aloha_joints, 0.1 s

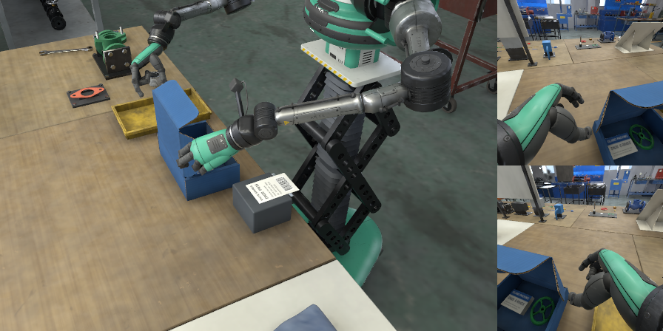R joints 37 47 -39 96 64 -47 43, 561 -147 186, 3 62 -79, 100 -2 1, 33, tips 15 14 124, 15 80 125, 6 44 74, -10 40 66, -21 39 59. L joints 77 63 -93 92 96 -25 35, 566 202 186, 2 -61 -79, -100 -2 -1, 50, tips 15 -14 125, 23 -79 126, 6 -79 126, -10 -40 66, -22 -39 59. Torso joints 383. Base. Camera 884 1063 893, -36 -69 -63, -89 46 0
[1.346, 1.091, -1.617, 1.608, 1.674, -0.437, 0.616, 0.52, 0.015, -0.014, 0.125, 0.023, -0.079, 0.126, 0.006, -0.079, 0.126, -0.010, -0.040, 0.066, -0.022, -0.039, 0.059, 0.645, 0.827, -0.688, 1.683, 1.121, -0.814, 0.749, 0.34, 0.015, 0.014, 0.124, 0.015, 0.080, 0.125, 0.006, 0.044, 0.074, -0.010, 0.040, 0.066, -0.021, 0.039, 0.059, 0.383, 0.000, 0.000, 0.000]

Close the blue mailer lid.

[1.384, 1.000, -1.602, 1.516, 1.687, -0.565, 0.479, 0.52, 0.015, -0.014, 0.125, 0.023, -0.079, 0.126, 0.007, -0.079, 0.126, -0.010, -0.040, 0.065, -0.021, -0.039, 0.059, 0.760, 0.762, -0.746, 1.592, 1.130, -0.906, 0.603, 0.34, 0.015, 0.014, 0.124, 0.015, 0.080, 0.125, 0.006, 0.044, 0.074, -0.010, 0.040, 0.066, -0.021, 0.039, 0.059, 0.383, 0.000, 0.000, 0.000]
